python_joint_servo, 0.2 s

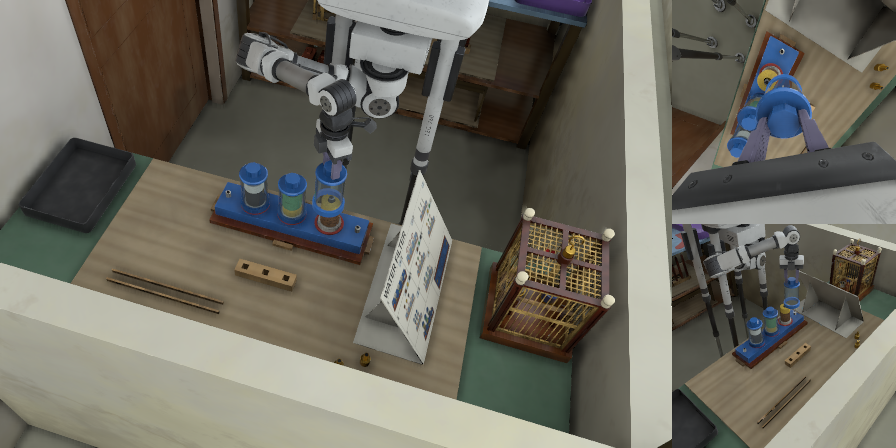R joints 76 107 -58 124 -57 104 -72, 560 -47 365, 1 0 -100, 77 64 1, 41. Torso joints 673. Base. Camera 1520 170 1446, -59 -12 -80, -28 96 7
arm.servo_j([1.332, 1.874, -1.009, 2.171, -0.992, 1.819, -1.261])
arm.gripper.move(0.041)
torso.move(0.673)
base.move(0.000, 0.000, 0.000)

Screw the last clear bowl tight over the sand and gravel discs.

arm.servo_j([1.418, 1.874, -0.940, 2.257, -0.921, 1.817, -1.372])
arm.gripper.move(0.036)
torso.move(0.672)
